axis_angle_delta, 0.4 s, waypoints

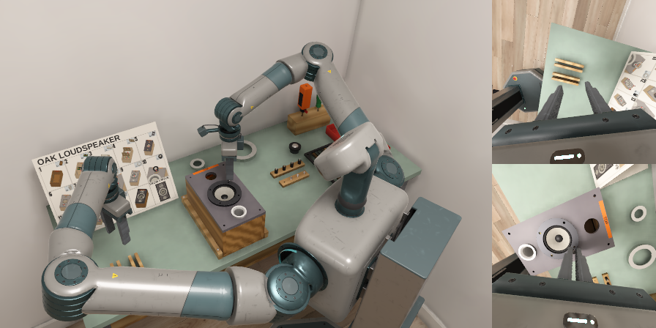R 517 -97 987, 0 0 -100, 64 -77 0, 8. L 600 305 987, 0 0 -100, 100 5 0, 56. Base. Camera -169 681 1990, 46 -58 -68, -77 -64 2

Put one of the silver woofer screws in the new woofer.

right position: 0.3 0.1 -0.5; rotation: -0.11 -0.95 0.31 0.1; gripper: 0.6
left position: 0.0 0.0 0.0; rotation: 1.00 -0.03 -0.07 0.1
base: 0.0 0.0 0.0
